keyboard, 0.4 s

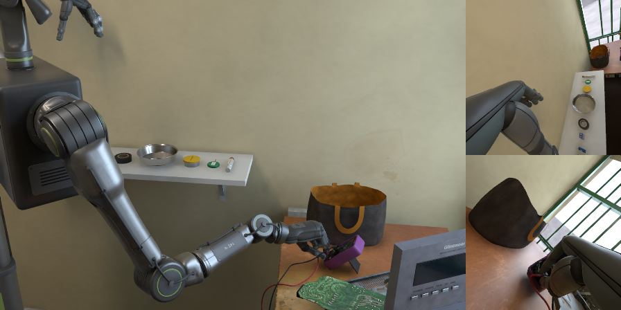R 278 840 1258, 57 82 1, 78 -54 31, 0, tips 9 51 145, 19 65 149, 8 53 75, -12 51 66, -26 50 60. L -511 228 1634, 0 100 0, -80 0 -60, 114, tips 18 13 147, 25 -124 148, 5 -124 149, -15 -125 145, -33 -123 122. Camera 889, 0 38 93, 100 0 0

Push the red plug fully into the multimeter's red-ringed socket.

R> d18 f9 w36 k1 e13 j3 L> w1
